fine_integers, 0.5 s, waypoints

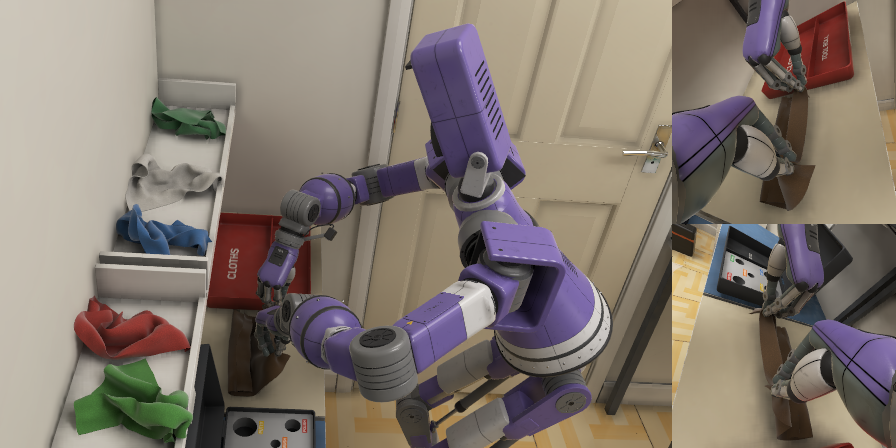R 469 -55 102, -1 0 -100, 47 88 0, 0, tips 17 41 125, 21 53 126, 4 50 126, -13 47 122. L 464 81 100, 0 0 -100, -54 84 0, 0, tips 13 -40 125, 22 -51 126, 3 -52 126, -13 -47 122. Base. Camera 472 1266 1305, -7 -80 -59, -100 1 9
46885,-5546,10190,-7630,-30414,-13,0,1673,4066,12513,2056,5300,12629,416,5025,12580,-1288,4651,12166,46389,8052,9994,8894,-30100,-19,0,1253,-4049,12488,2160,-5129,12576,315,-5191,12621,-1267,-4705,12198,0,0,0

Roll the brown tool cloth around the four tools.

51325,-5578,11397,-9118,-30050,71,0,1645,6057,11671,1949,3987,12106,453,4442,12242,-1287,4721,12165,50484,8169,11334,11783,-29168,13,4,1681,-5989,11769,2015,-4061,12118,453,-4521,12302,-1265,-4751,12194,0,10,1
